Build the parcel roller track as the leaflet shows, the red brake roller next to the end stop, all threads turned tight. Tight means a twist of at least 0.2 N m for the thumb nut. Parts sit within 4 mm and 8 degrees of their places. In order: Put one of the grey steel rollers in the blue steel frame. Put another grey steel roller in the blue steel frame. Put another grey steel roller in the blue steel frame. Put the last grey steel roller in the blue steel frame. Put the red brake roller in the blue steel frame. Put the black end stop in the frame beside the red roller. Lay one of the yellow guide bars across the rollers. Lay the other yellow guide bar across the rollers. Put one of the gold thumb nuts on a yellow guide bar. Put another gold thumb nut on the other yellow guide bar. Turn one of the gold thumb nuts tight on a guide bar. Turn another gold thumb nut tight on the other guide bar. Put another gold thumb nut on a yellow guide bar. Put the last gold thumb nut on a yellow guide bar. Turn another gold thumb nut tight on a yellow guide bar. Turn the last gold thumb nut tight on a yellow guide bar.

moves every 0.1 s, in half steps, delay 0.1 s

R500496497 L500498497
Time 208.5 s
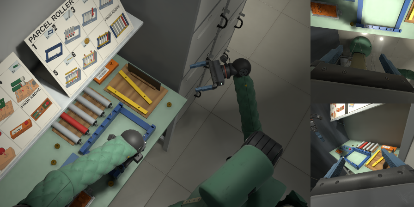C565 R556861450403519483483502599110e649947389 L490861354500600500566500575110e428734271

R500494497 L500496497
R500486497e497488503 L500488497e496494504
R501476496e497476503 L501476496e496482504
R501462496e497464500 L501464496e496470504
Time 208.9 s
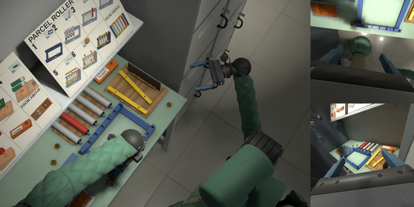C565 R555858450403519483483502599110e649945390 L490859354500600500566500575110e429732271

R501456496e497458503 L501456496e496464504
R500444497e498452511 L500446497e496458499
R500442497e497452516 L500442497e496460496
R500446497e498454511 L500446497e496460499
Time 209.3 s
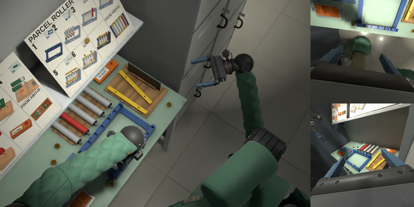C565 R556850450403519483483502599110e649938390 L490850354500600500566500575110e429726270

R501452496e497456506 L500454497e496462504
R501454496e497456503 L500456497e496462504
R500454497e496456502 L503456497e495462506
R500456497e496456502 L501456496e495462506
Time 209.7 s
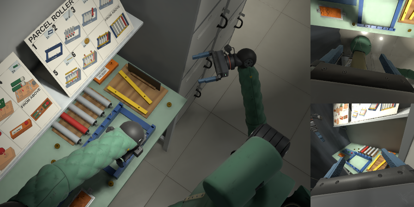C565 R556839450403519483483502599110e649926391 L490839354500600500566500575110e429714270

R500454497e497456503 L501454496e496460504
R501450496e497454506 L500452497e497460503
R501452496e497456503 L500454497e496460504
R501454496e497456503 L500454497e495462506
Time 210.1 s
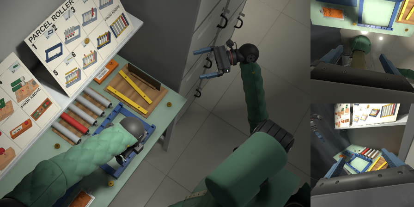C565 R556830450403519483483502599110e649917391 L490830354500600500566500575110e429705270

R500456497e497456503 L501456496e495462506
R500454497e496456504 L501454496e496460504
R500452497e495456506 L501454496e496462504
R501450496e497454506 L500452497e496462504
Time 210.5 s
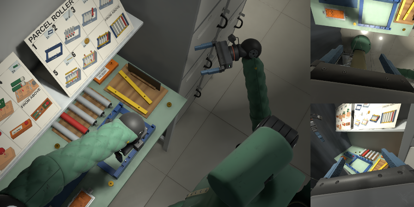C565 R556822450403519483483502599110e649911391 L490823354500600500566500575110e429698270

R501454496e497456503 L500456497e495462506
R501456496e497456503 L501456496e495462506
R500454497e496456504 L501456496e496462504
R500458497e497456500 L500458497e495462509
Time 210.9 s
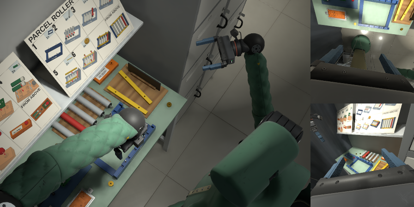C565 R556813450403519483483502599110e649902391 L490813354500600500566500575110e429689270

R501470496e497462492 L500470497e495466514
R501482496e497476494 L501482496e496480513
hold
hold
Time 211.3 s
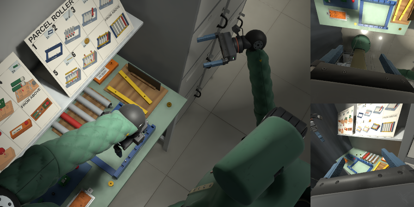C565 R556808450403519483483502599110e649894389 L490808354500600500566500575110e429681271

R500494497
hold
hold
L520502505502496491460
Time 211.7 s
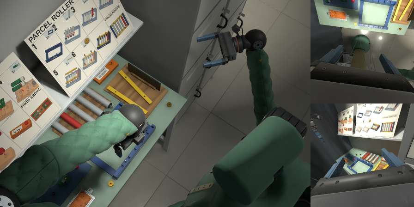C565 R556808450403519483483502599110e649894389 L490808354500600500566500575110e429681271

L543510515503490481460
L575518527503484470460e471542550
L598518538504478460467e468552563
L614516544502472453500e461568567
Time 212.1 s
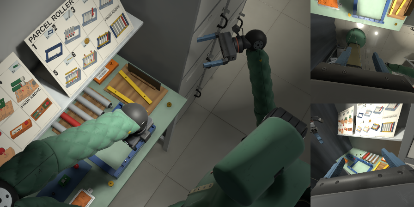C565 R556808450403519483483502599110e649894389 L501811358515599502559490580054e426686276

L620508546500470449500e457580566
L623500546499468445500e455592565
L620488546496466442500e458596562
L618478548493462439500
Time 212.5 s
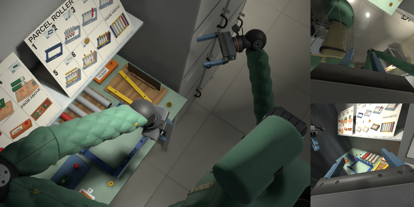C565 R556808450403519483483502599110e649894389 L526813369548587507533474591050e419699290

L612468552490460440500
L606460553485460436500
L590452552483462439500
L575442549480462439500
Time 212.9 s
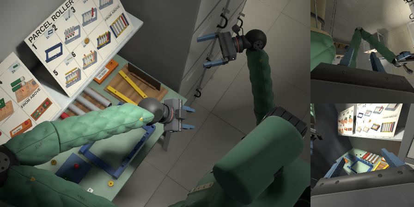C565 R556808450403519483483502599110e649894389 L550806381579559519492479598050e411724305

L562432545478462437500
L546424536476464437500
L528416528474466439500
L506410529476466440500
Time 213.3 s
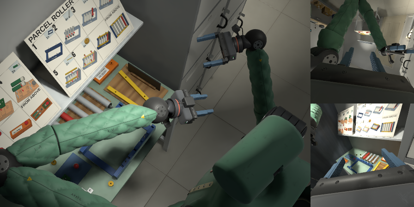C565 R556808450403519483483502599110e649894389 L559794389590531531467502594050e407743308

L488412537474464439500
L468424547471466439500
L460438553471468439500
L452454556470468438500
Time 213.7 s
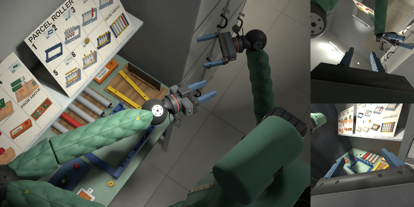C565 R556808450403519483483502599110e649894389 L556778397587502549454537581050e403767305

L448466558467470438500
L442480555467472438500
L437488551469474439500
L430502550468476436500
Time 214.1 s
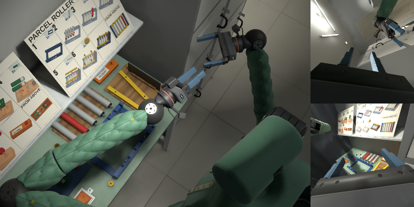C565 R556808450403519483483502599110e649894389 L544772411569480569466576556050e406803301

L425512548467476438500e550664472
L420524544467476438500e556656467
L418532539470476438500e561642466
L414546535470476438500e569638463
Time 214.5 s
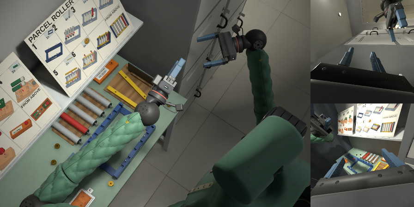C565 R556808450403519483483502599110e649894389 L530776420550474583492594534050e413826296

L410556531470476438500e574634459
L408566524471476436500e581628455
L409574517473476435500
L410584513473476438500
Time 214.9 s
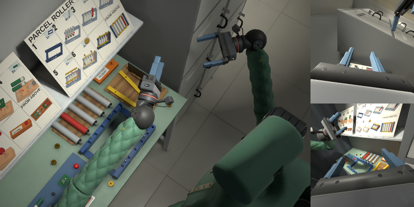C565 R556808450403519483483502599110e649894389 L510790428521478595536592514050e431858285

L414590506474476439500
L418594498476476440500
L422598491477474444500
L424604485479474446500
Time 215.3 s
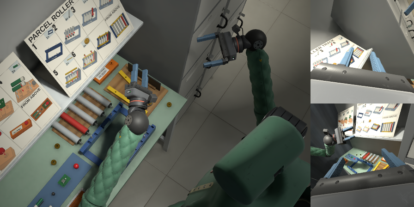C565 R556808450403519483483502599110e649894389 L495807429501490599566575507050e444873277

L432606479480474447500
L439606472481476450500
L443608467481476453500
L449608464482476454500e571540457
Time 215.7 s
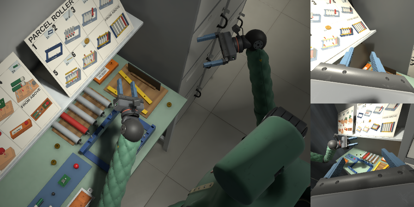C565 R556808450403519483483502599110e649894389 L481829425484508598587548511050e462887266

L453610460484474456500e574538457
L458608454485474460500
L464610451484476461500
L468604449484476461500
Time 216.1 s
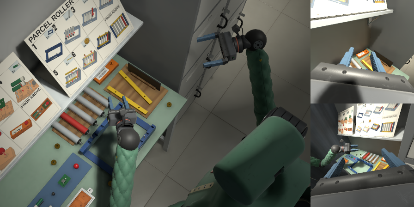C565 R556808450403519483483502599110e649894389 L471855416471529591595519524050e481896253

L471600449484476461500
L479578457487480469500
L487552469491486481500
L494524483495492490500
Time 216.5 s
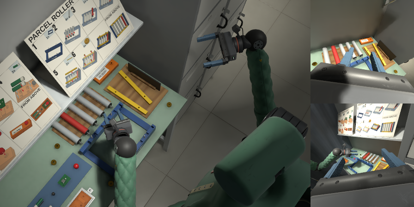C565 R556808450403519483483502599110e649894390 L466871408468543585594502535050e490899247

hold
L500498497
hold
hold
L500496497
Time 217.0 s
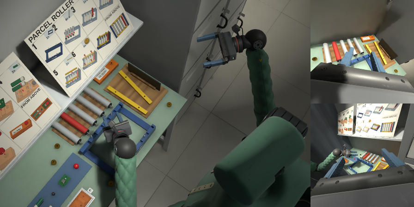C565 R556808450403519483483502599110e649894390 L466873407467545583593500537050e493899246

L500494497
L500494494
L500494494
hold
hold
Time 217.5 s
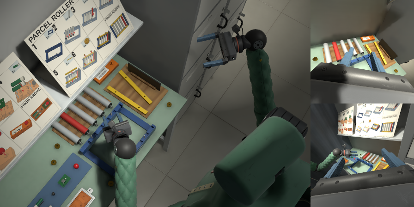C565 R556808450403519483483502599110e649894390 L465873407467545583593500537050e492899246

hold
R504518493
R505540488
R509570481
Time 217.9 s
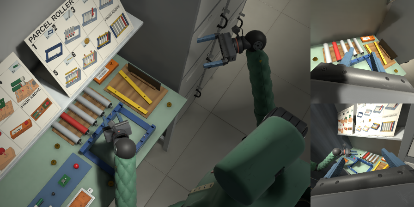C565 R556812449403519483483502599110e649895385 L465873407467545583593500537050e492899246

R512590478e502522399
R514610478500502500500e501520382
R514612478e501514385
R513614477e505508394
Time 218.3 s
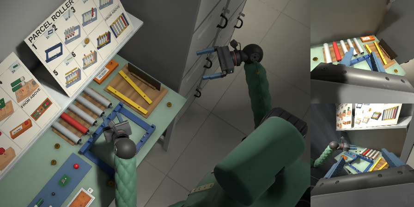C565 R559833445403518484484502599110e650899362 L465873407467545583593500537050e492899246

R514614478e505502399
R514614478e501498406
R514614478501502499500e501496412
R513612477e499496421
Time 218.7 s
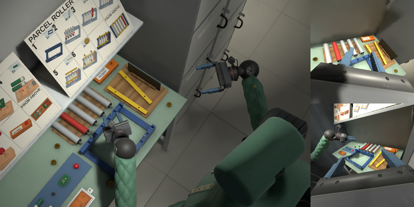C565 R561857441403518485485502599110e650899341 L465873407467545583593500537050e492899247

R513610477e498494431
R514610478e497492438
R513602480e496492448
R510580482e495494463
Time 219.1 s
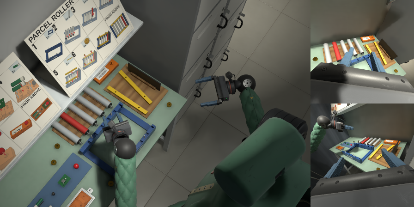C565 R564878437403519485485501599110e650898330 L465873407467545583593500537050e492899247

R508552488e498498479
R504526493
hold
hold
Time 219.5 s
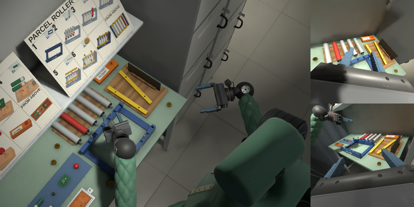C565 R565888436403519485485502599110e649897323 L465873407467545583593500537050e492899247

R501496499500502500500
hold
hold
hold
